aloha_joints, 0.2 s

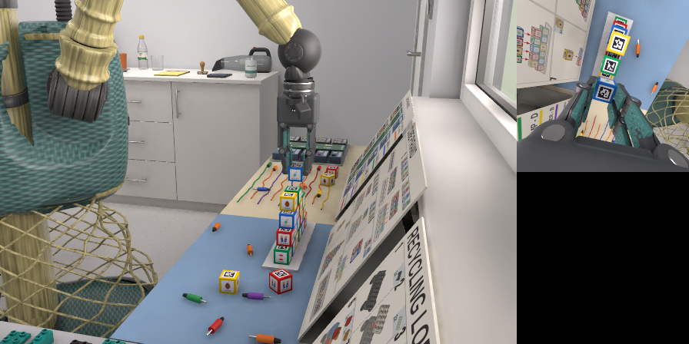R joints 163 18 -39 115 -5 -41 -96, 504 -621 866, 0 -1 -100, -84 54 0, 29. Torso joints 431. Base. Camera 111 -1583 1168, 29 91 -29, 95 -30 0
[2.845, 0.310, -0.676, 2.007, -0.081, -0.708, -1.677, 0.26, 0.431, 0.000, 0.000, 0.000]

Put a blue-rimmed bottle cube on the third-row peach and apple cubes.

[2.822, 0.328, -0.669, 2.015, -0.084, -0.671, -1.673, 0.19, 0.431, 0.000, 0.000, 0.000]
